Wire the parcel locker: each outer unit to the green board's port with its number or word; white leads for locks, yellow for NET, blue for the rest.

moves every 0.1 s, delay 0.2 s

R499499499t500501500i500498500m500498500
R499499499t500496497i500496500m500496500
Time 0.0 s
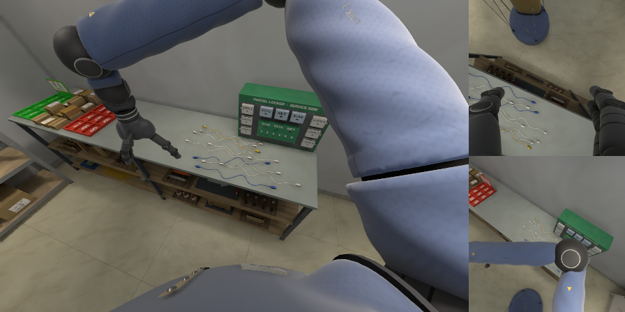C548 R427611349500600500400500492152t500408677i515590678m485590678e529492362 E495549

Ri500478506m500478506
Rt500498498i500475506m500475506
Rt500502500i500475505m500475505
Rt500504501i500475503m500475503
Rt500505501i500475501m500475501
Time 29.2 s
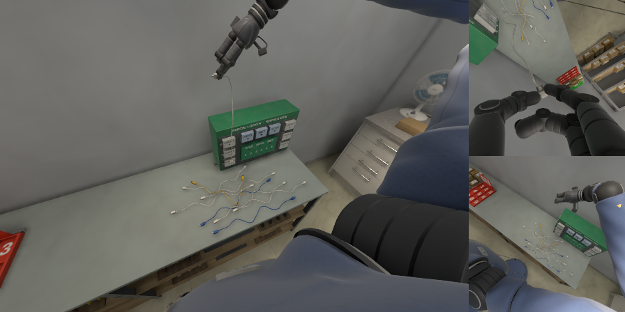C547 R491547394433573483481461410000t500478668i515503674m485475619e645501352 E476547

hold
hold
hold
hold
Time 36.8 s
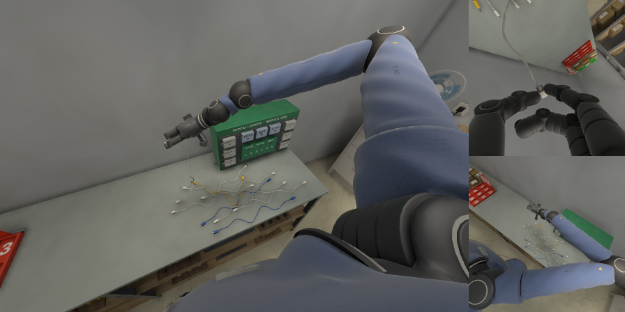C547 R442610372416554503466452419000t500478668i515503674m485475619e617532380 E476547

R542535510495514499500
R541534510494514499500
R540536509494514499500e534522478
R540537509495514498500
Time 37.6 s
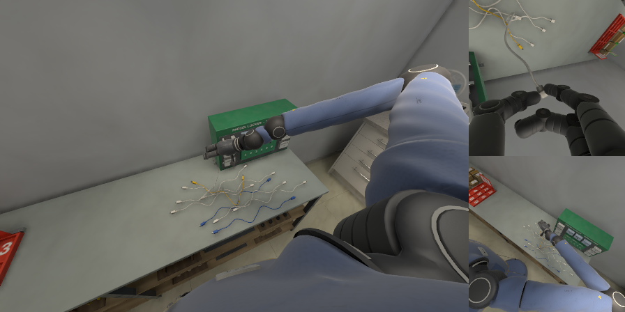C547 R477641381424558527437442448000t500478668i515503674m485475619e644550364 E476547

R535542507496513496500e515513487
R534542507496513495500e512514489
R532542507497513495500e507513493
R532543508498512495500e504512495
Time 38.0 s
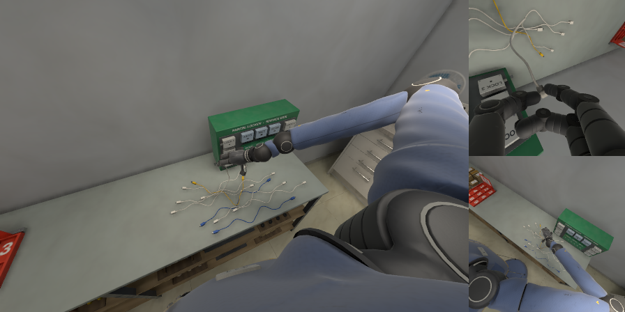C547 R492660385433564537426443464000t500478668i515503674m485475619e650556359 E476547

R529543511498512494500
R526544513498512494500
R519544517500511494500
R513544522501510494500e480516515
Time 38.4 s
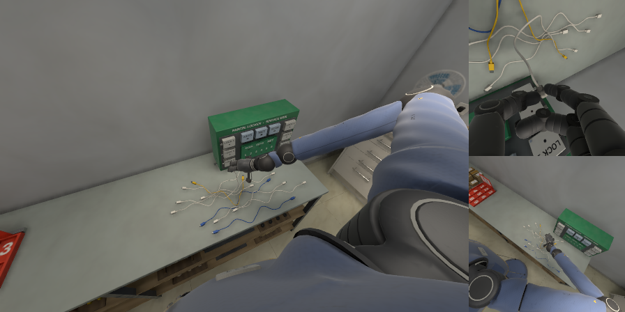C547 R505679391445570545417448480000t500478668i515503674m485475619e649562359 E476547

R503540528501508495500e472514521
R494535533502506496500
R488526534502504497500e477521514
R487518530e484519508
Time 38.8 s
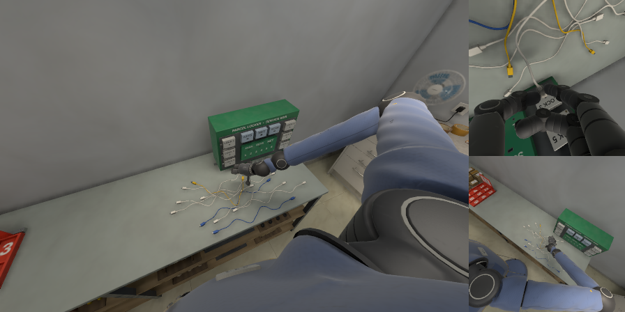C547 R508697403455573552412454489000t500478668i515503674m485475619e638568367 E476547

R490510522e488511506
R492503515501501500500e490504506
R496500507
hold
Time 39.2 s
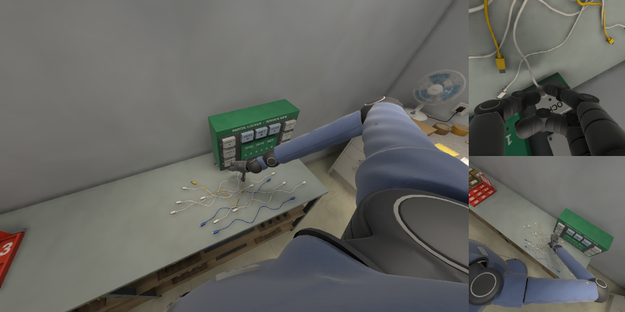C547 R504703413457573553411455490000t500478668i515503674m485475619e634573369 E476547

hold
hold
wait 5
R497498502499500500500
R495499505499501500500
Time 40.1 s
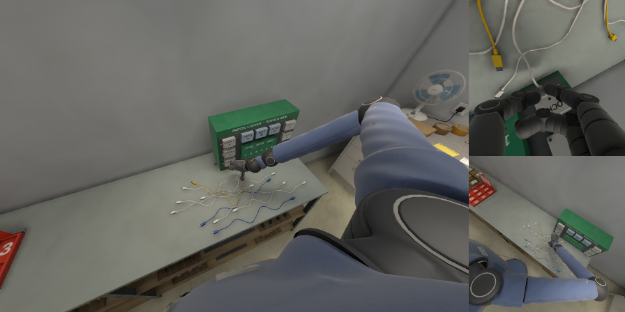C547 R503703414458573554411455490000t500478668i515503674m485475619e632574370 E476547

R492499508499501499500
R491499509499502499500
R492498509
R495499507
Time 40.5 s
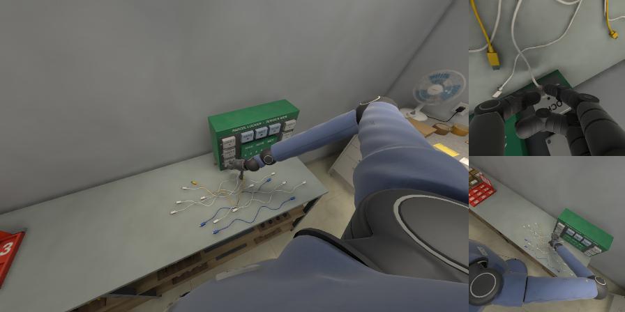C547 R501703417458574554411456492000t500478668i515503674m485475619e629574372 E476547

R496499505
R497498504
R498498504
R498499503500500500500t500505500
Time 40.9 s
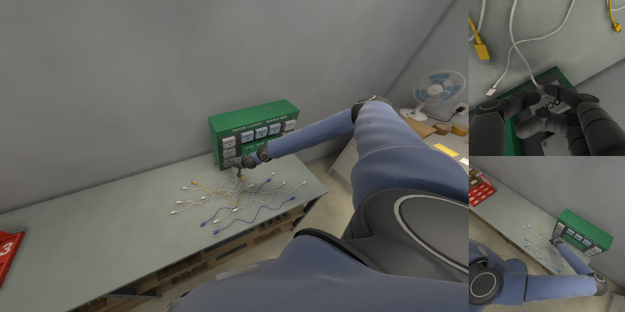C547 R499703420459574554411456493000t500478668i515503674m485475619e627574373 E476547

R498499503t500508498
Rt500512496
Rt500515493
Rt500516493
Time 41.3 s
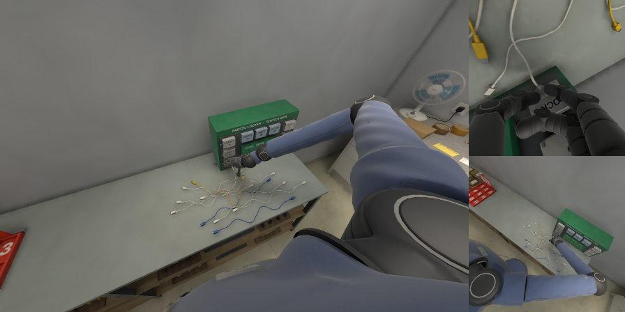C547 R499703421459574553411456493000t500477668i515503674m485475619e627574374 E476547

Rt500523492
Rt500524492
Ri500485493
Rt500519491i500481491
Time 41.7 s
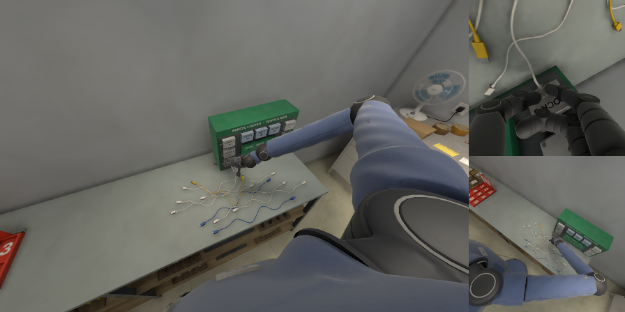C547 R499703421459574553410456493000t500481668i515506675m485475619e626574374 E476547

Rt500518491
hold
hold
hold
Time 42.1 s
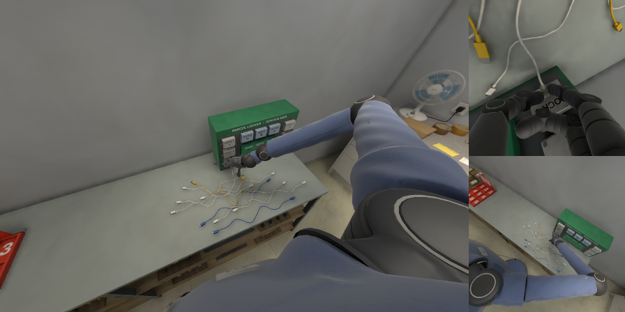C547 R499703421460574553410456494000t500484669i515509676m485475619e626574374 E476547

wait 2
R498498503500497500500e500496501
R499499504500494500500e502495500
R499499504500494500500
R499499505500496500500
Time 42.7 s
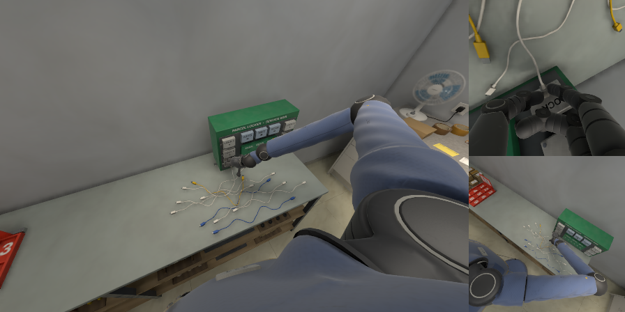C547 R499703421459575552410456493000t500484669i515509676m485475619e626573374 E476547

hold
hold
hold
hold
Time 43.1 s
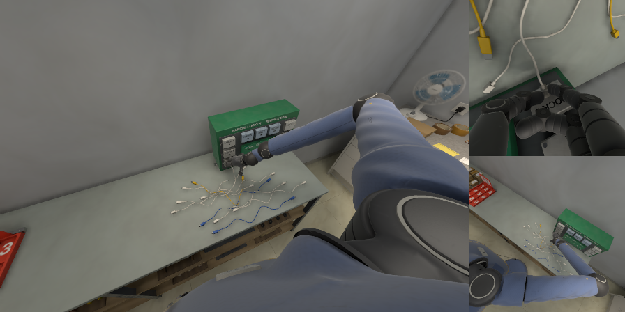C547 R500703422456575549411456487000t500484669i515509676m485475619e627572374 E476547

hold
R497499504500499500500
R498499504499499499500
R497499505
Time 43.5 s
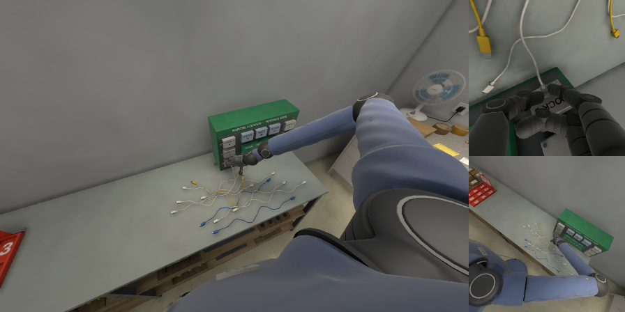C547 R500703422456576549411456487000t500484669i515509676m485475619e627572374 E476547

R496500506
R496500506
R496500507
hold
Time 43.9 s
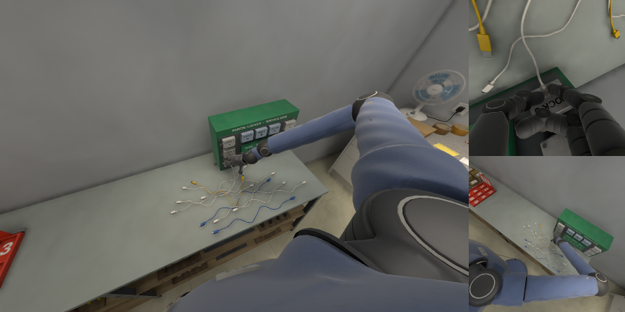C546 R499703423457577547411457487000t500484669i515509676m485475619e627571375 E476547

R496500507
hold
R496500506501500501500
hold
hold
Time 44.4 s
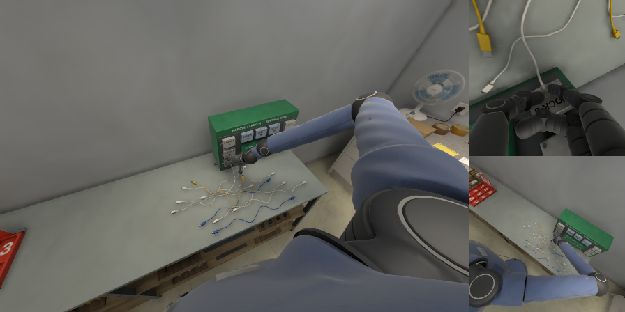C546 R499703424457577547410457487000t500484669i515509676m485475619e626571375 E476547

R497499504
R498499502
R499499500
R500498499
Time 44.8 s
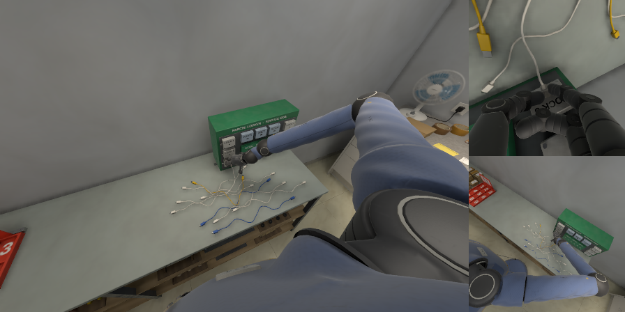C546 R499703423456577547411457487000t500484669i515509676m485475619e627571375 E476547

hold
R499499499
R499499499
hold
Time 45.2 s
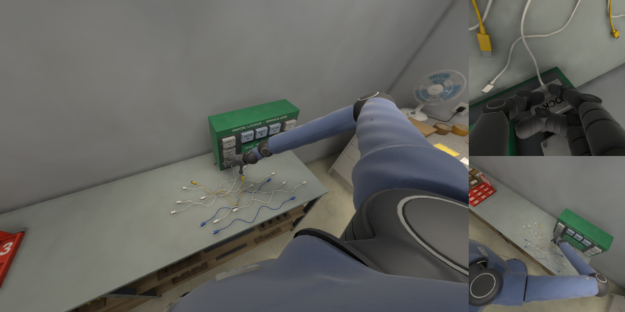C547 R500703423456576547411457487000t500485669i515509676m485475619e628571374 E476547

Rt500497499i500502500
Rt500482502i500505501
Rt500486499i500507502
Rt500486499i500507502
Rt500495500i500501501
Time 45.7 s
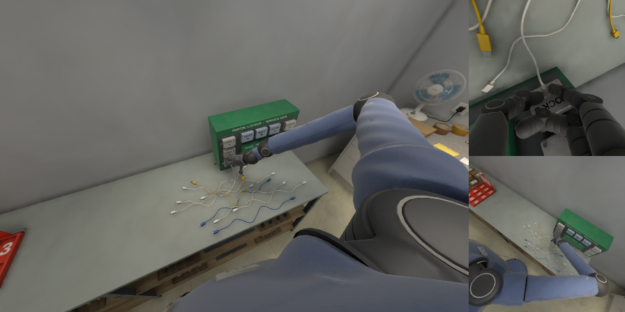C547 R500703423456576548411457487000t500481669i515512677m485475619e628571374 E476547

Rt500500501i500497500
Rt500503501
hold
hold
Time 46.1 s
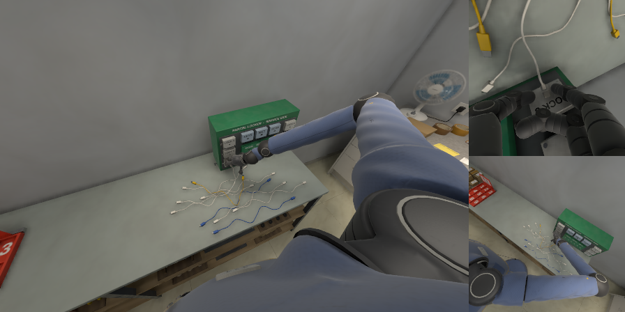C547 R500703423456576548411457487003t500469670i515515678m485475619e628571373 E476547

Rt500501500
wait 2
R502494495
R504488491
R507480484500499500500e515490492
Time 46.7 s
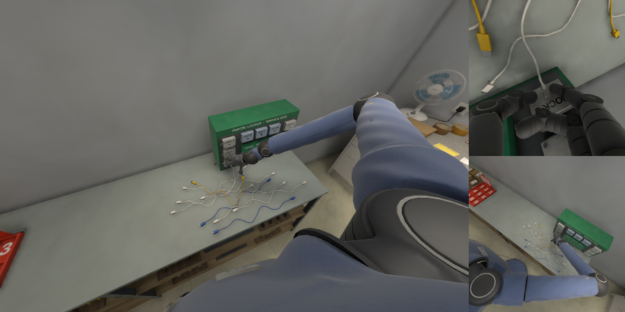C547 R500703422456576548411457487000t500472670i515513678m485475619e628571373 E476547

R509474478501498500500e520486489
R506472471501495500500e523486487
R500474466501491500500e519488488
R487480466501487500500e509493494
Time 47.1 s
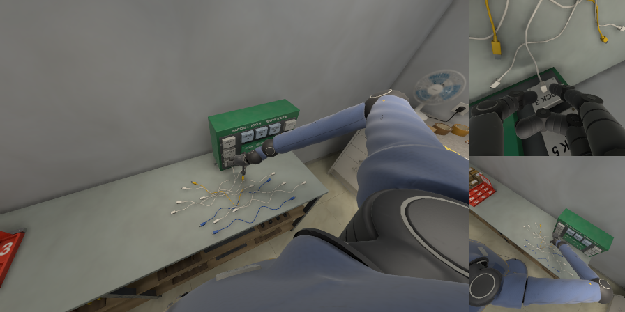C547 R503694413454576547411457483000t500472670i515513678m485475619e636566369 E476547

R475488467501484500500
R464497469501482500500
R457502471502481500500e477506515
R454504473502481500500e470505519
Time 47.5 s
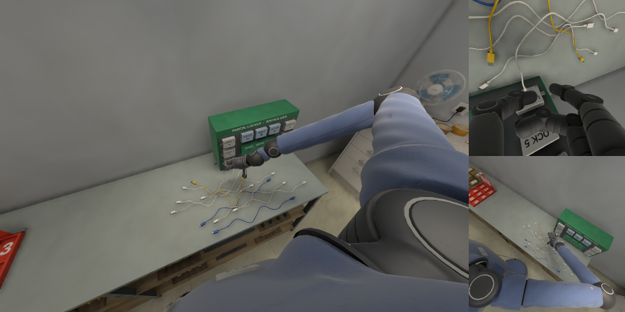C547 R496688401446575539416457467000t500472670i515513678m485475619e637565368 E476547

R453505473502481500500e467505520
R454506474502481500500e465507519
R453507474502481500500e462508519
R453507475501481500500e459509518
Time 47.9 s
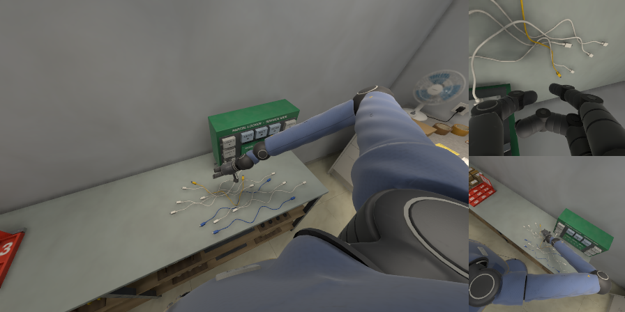C547 R477691390438574525428459444000t500472670i515513678m485475619e625567376 E476547

R452508476501481500500e457507518
R452509476502481500500e454505518
R452510476502481500500e450508516
R453511476502481500500e450508514
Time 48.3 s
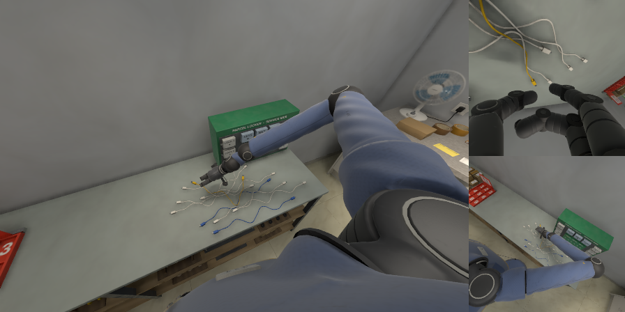C547 R454695378433574507449461423000t500472670i515513678m485475619e602571386 E476547

R454513477502482500500e448508512
R456517478502483500500e447509510
R459521479501484500500
R467522483501488500500
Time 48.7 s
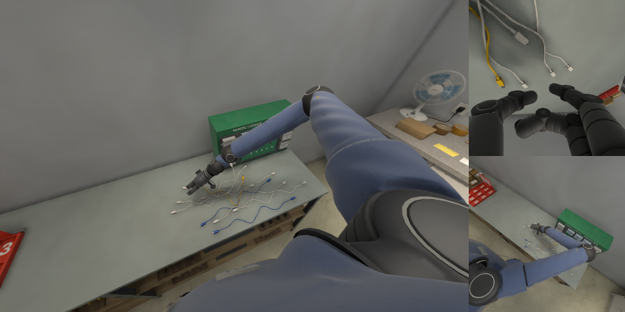C547 R435702369433574491472463412000t500472670i515513678m485475619e580574391 E476547

R475521487501491500500
R485518491501495500500
R492513495501498500500
R497506497
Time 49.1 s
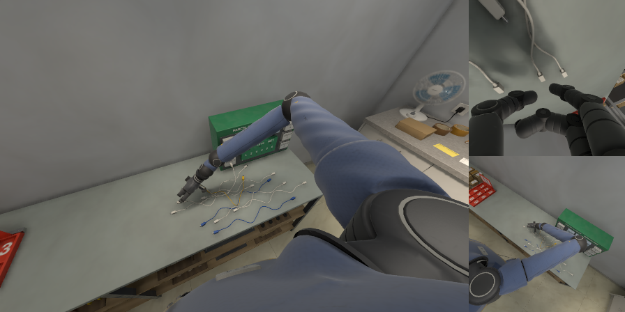C547 R425711363435574482485464408000t500472670i515513678m485475619e566580392 E476547

hold
hold
hold
R496503498500501500500
R493507497500502500500e492506499
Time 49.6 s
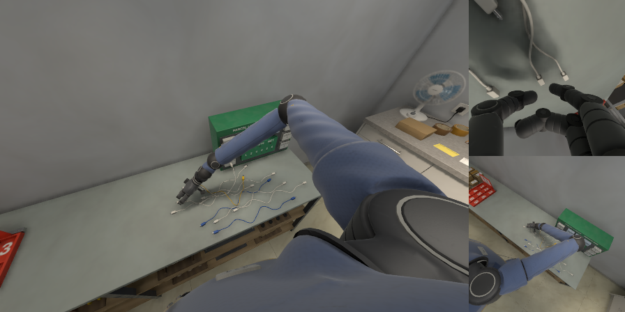C547 R424713362435574482485464408000t500472670i515513678m485475619e565582392 E476547

R491512496500503500500
R490514497500504500500
R493515497
R497513498
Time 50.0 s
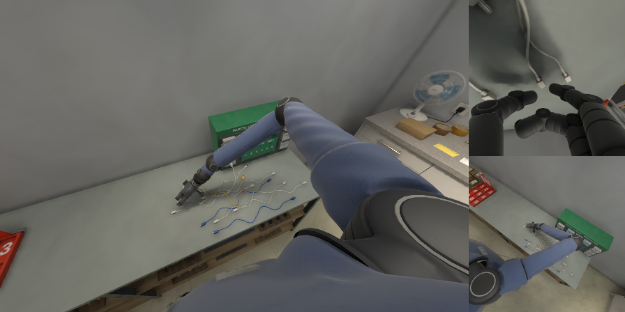C547 R421717362435574484482464408000t500472670i515513678m485475619e562584391 E476547

R500509499
R500505498
hold
hold
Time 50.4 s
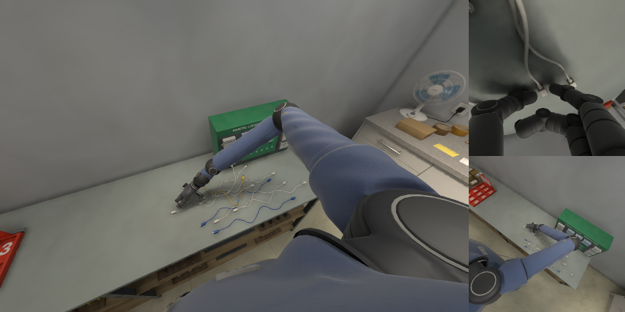C547 R420722362434574484481464409000t500472670i515513678m485475619e560589390 E476547

hold
Rt500508500i500483492
Ri500479490
hold
Rt500506498
R500500500t500508495
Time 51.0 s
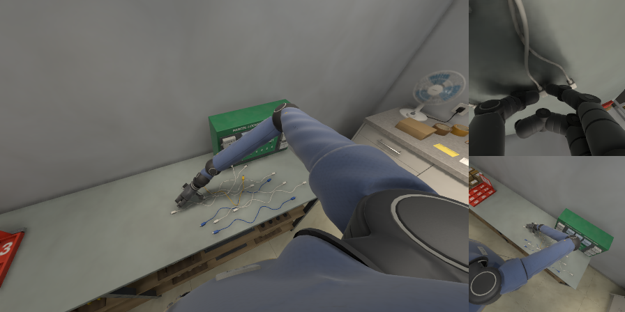C547 R420722361434574485481464409000t500476670i515503674m485475619e560590390 E476547

hold
Rt500508495
Rt500509495
Rt500510495
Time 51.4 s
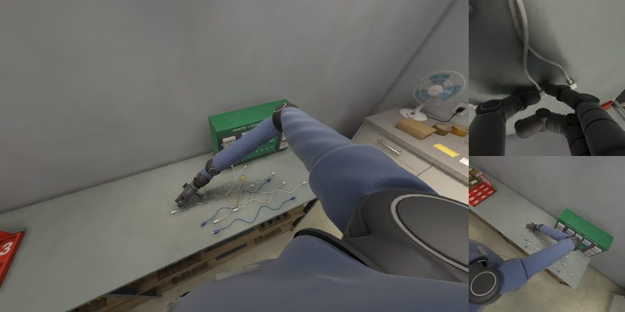C547 R420723362434574484481464409000t500477669i515504674m485475619e560590390 E476547

Rt500512494
hold
hold
hold
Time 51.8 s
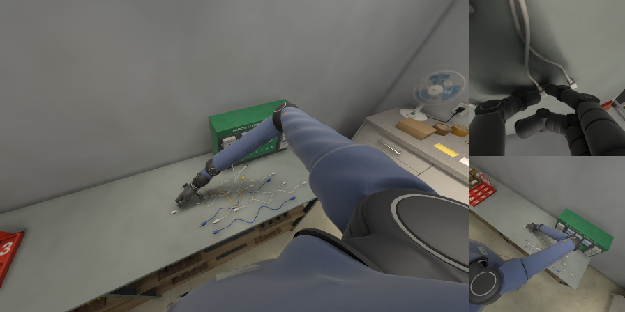C547 R420723362434574485481464409000t500478668i515504674m485475619e560590390 E476547

R501494499
R504488500
R511481502501502500500e514487503
R519476504500505500500e523483503
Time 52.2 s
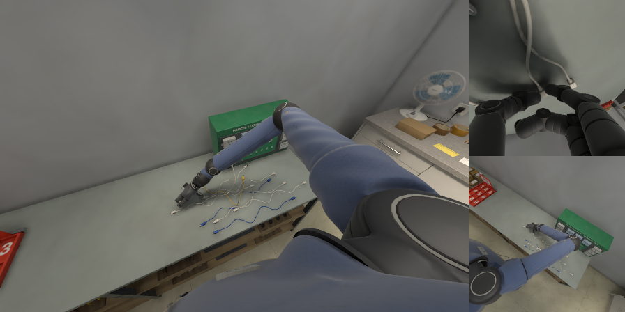C547 R421720362434574485481464409000t500479668i515504674m485475619e561588390 E476547

R528473508500507500500
R537475511499510500500
R543480513499512500500e552489495
R546484514499514500500e553491492
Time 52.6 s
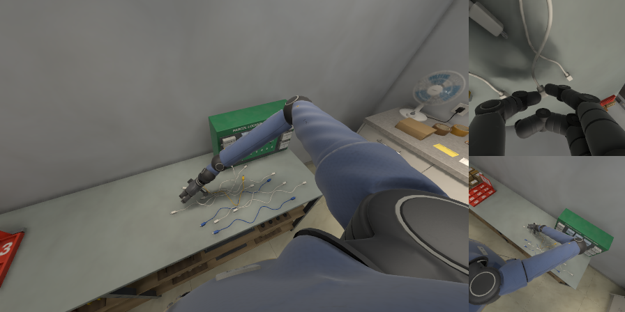C547 R430712365434574490473464411000t500479668i515504674m485475619e570583391 E476547

R547488514499514501500e552493489
R548490514499515501500
R548492514499515500500
R548493514499515500500e550496482
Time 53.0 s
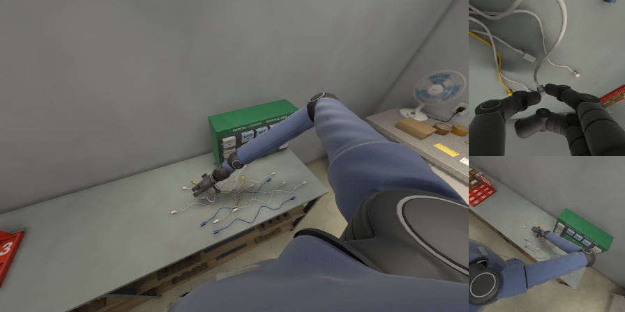C547 R452705372432574505454462420000t500479668i515504674m485475619e598578386 E476547

R548494515499515501500e547495481
R548494515499515501500e547495479
R548494514500514500500e546496477
R549495515500514500500e545494476
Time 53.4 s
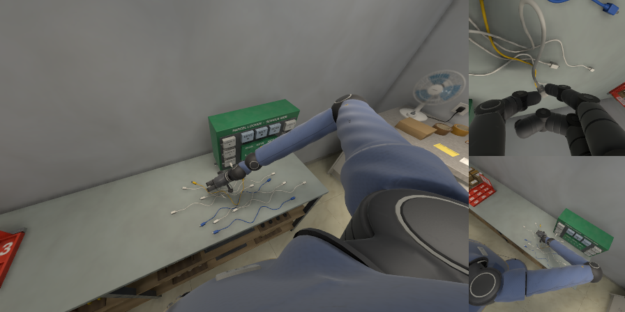C547 R470703379434573516439461431000t500479668i515504674m485475619e613576381 E476547

R548495515499515501500
R548495514499515501500e546502468
R548494514499515500500e544502467
R549494515500515500500e539496470
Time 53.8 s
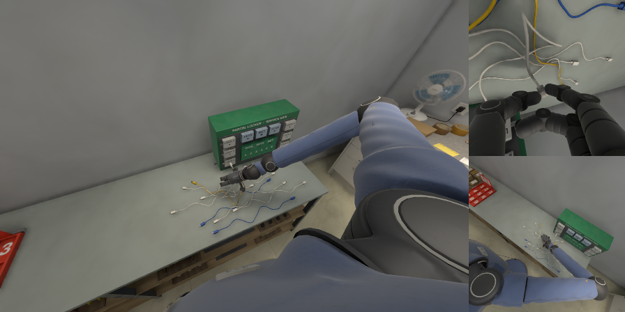C547 R490701386438573529426459446000t500479668i515504674m485475619e631574371 E476547

R548494516500515500500e533492473
R547495515499515500500e531490474
R547495515499515500500e528490475
R547495516500515500500e528489475
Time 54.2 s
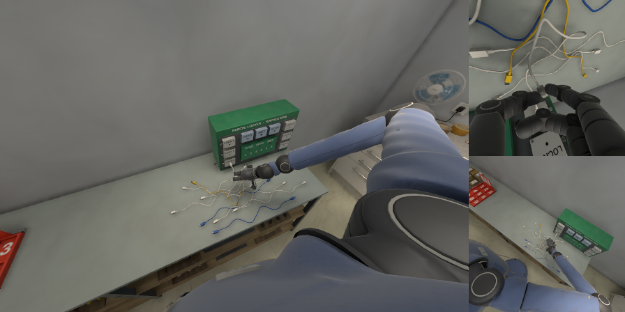C547 R511699393446573541416459464000t500479668i515504674m485475619e648573358 E476547

R547494518500515500500e525489476
R547495518499515500500e522490477
R546496520499514500500e520491478
R544496523500512500500e517490481
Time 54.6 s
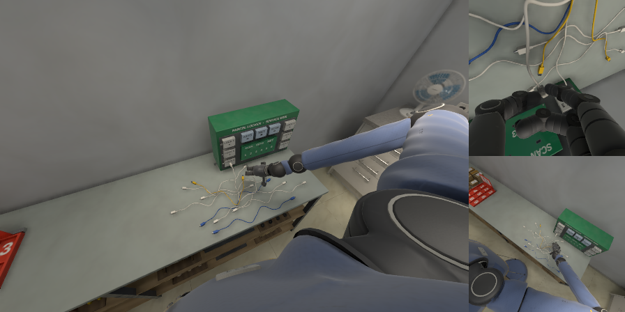C547 R534697402457574552410458486000t500479668i515504674m485475619e661567346 E476547

R537498527500509500500
R529500532500506500500
R517502538
R506503541500502500500
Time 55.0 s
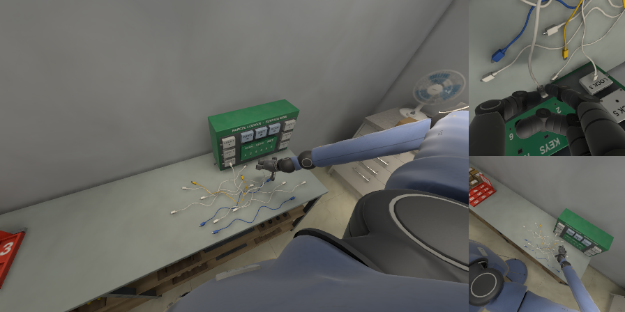C547 R550697414464574556410457498000t500479668i515504674m485475619e666564340 E476547

R495503538
R489502533e482504521
R489501523e484503518
R492499515
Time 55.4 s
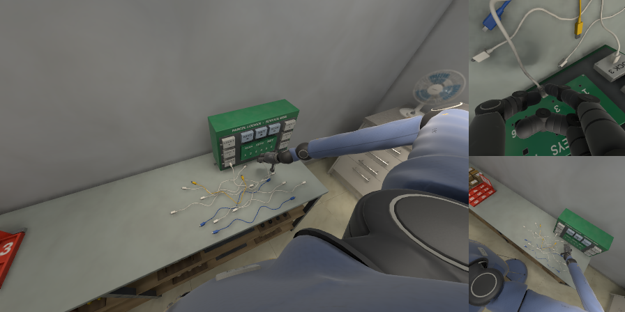C547 R551699428464574557410457500000t500479668i515504674m485475619e663565344 E476547

R497499505
R499498500
hold
R499498499
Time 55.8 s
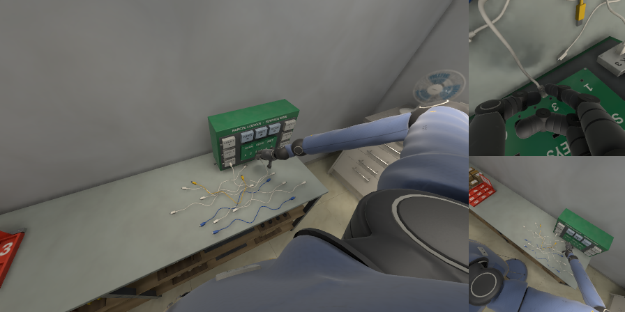C547 R549700434465574557410457500000t500479668i515504674m485475619e658566349 E476547

hold
hold
R498499501501499500500
R496499504
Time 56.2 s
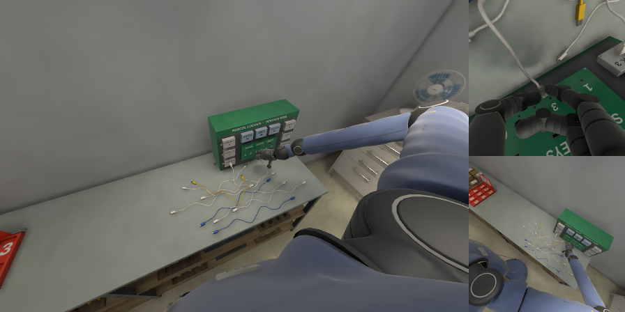C547 R549700435465574557410457500000t500479668i515504674m485475619e658566349 E476547

R495499507502498500500
R494499509502498501500
R495499508
R495498507501499500500
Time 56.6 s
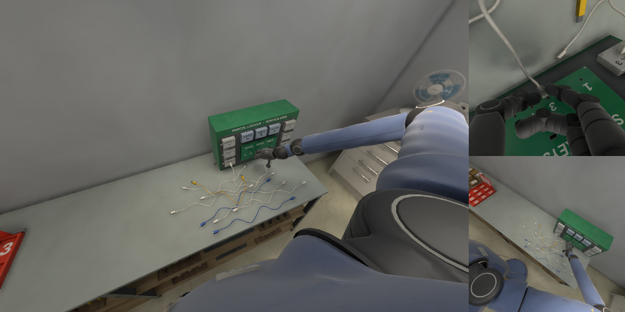C547 R547700437463573558410457497000t500479668i515504674m485475619e657567350 E476547

R496498505
R497498504
R498498503
R498499502
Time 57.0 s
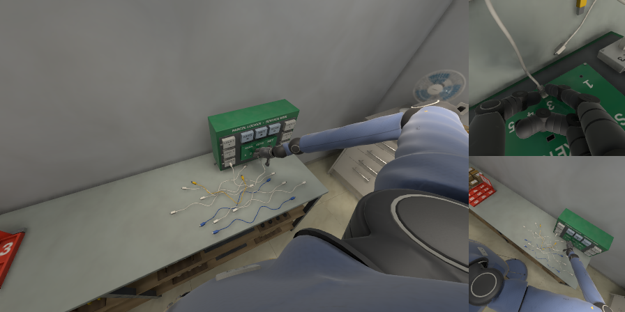C547 R545700440462572558410457495000t500479668i515504674m485475619e655568352 E476547

hold
hold
hold
hold
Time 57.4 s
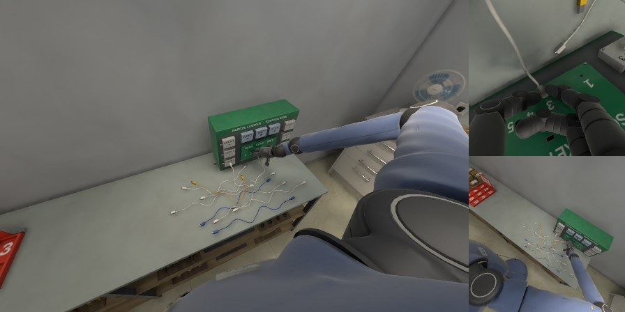C547 R545700441462572558410457496000t500479667i515504674m485475619e655568352 E476547

hold
Rt500512501
Rt500518499
hold
Ri500485492
Rt500514495i500483491
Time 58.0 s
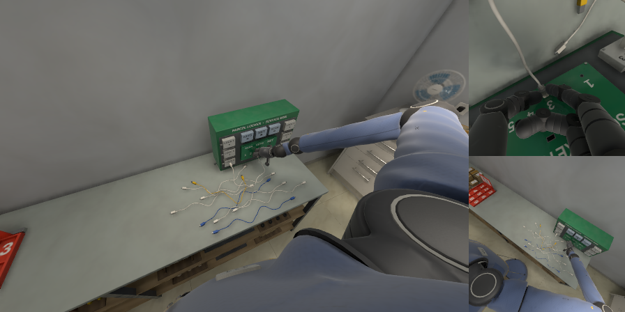C547 R545700441463573558410457496000t500482672i515507676m485475619e655568352 E476547

Ri500482491
R496498501
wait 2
R497498502499498500500
R498498504497497499500
R497498505
